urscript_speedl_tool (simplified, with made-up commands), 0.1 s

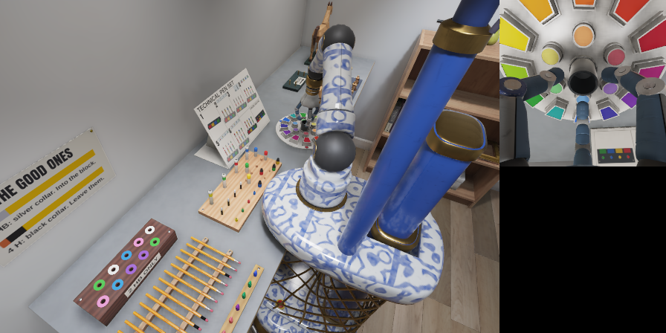R 286 752 1082, -1 100 0, -89 0 -46, 53, tips 0 -34 146, 30 17 147, -30 17 147. Base. Camera 822, 1 70 71, 100 -2 0

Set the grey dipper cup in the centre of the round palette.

speedl(in_tool([0.006, 0.002, -0.203, 0.00, 0.00, 0.00]), a=5)
rq_move(160)
set_thumb([0.000, 0.000, 0.000])
set_index([0.000, 0.000, 0.000])
set_middle([0.000, 0.000, 0.000])
set_base([0.000, 0.000, 0.00])
